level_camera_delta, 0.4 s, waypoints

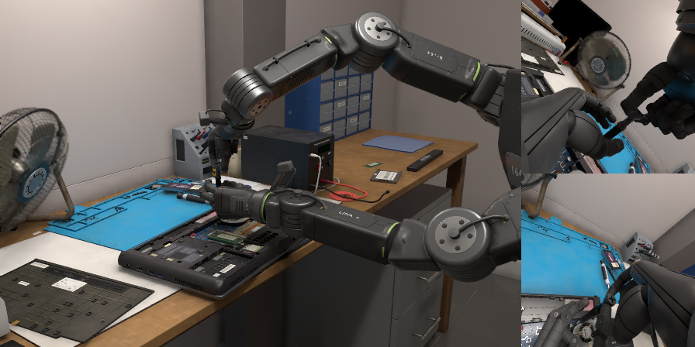R -86 311 1089, -7 100 4, -39 -7 92, 2, tips 14 28 89, 15 49 92, 5 38 53, -9 36 47, -18 35 43. L -85 340 1080, -36 0 93, 93 0 36, 23, tips 13 -22 105, 20 -57 106, 5 -57 105, -8 -34 55, -18 -33 50. Camera 450, 0 28 96, 100 0 0

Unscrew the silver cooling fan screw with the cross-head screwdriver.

R497501503500500500498t503512494i503487492m500500500r500499500l501499501 L500500500500500500501t500500500i500501500m500501500r500499500l500500500
